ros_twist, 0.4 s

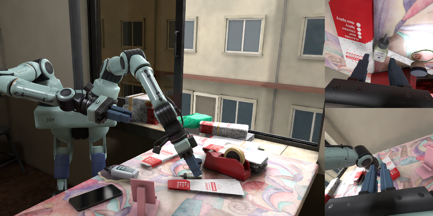R 524 223 223, 40 90 -19, 84 -44 -31, 13. L 559 458 35, 18 47 -86, -98 19 -10, 45. Camera 1455 184 485, -96 16 -24, 16 99 2

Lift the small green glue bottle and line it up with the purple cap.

right_twist: {linear: {x: 0.000, y: 0.000, z: 0.000}, angular: {x: 0.00, y: 0.00, z: 0.00}}
right_gripper: {position: 0.000}
left_twist: {linear: {x: 0.002, y: 0.004, z: -0.017}, angular: {x: 0.01, y: -0.03, z: 0.00}}
left_gripper: {position: 0.045}
